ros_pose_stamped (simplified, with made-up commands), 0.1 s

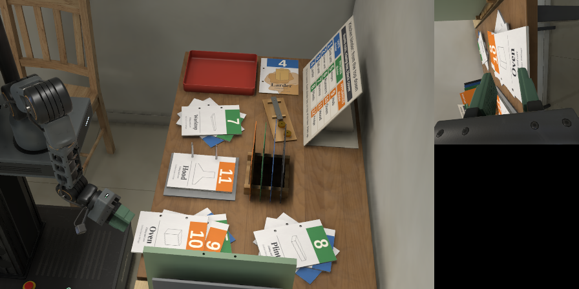R 382 -252 68, 86 -29 -42, -45 -7 -89, 33. Base. Camera 734 -1238 1464, -6 69 -73, 100 9 0
pose: {position: {x: 0.3825, y: -0.2515, z: 0.0685}, orientation: {x: -0.558, y: 0.629, z: -0.470, w: 0.268}}
gripper: {position: 0.0329}
base: {forward: 0.0000, left: 0.0000, turn_left: 0.000}

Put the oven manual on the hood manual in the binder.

pose: {position: {x: 0.3828, y: -0.2509, z: 0.0644}, orientation: {x: -0.524, y: 0.557, z: -0.498, w: 0.411}}
base: {forward: -0.0001, left: 0.0000, turn_left: 0.000}
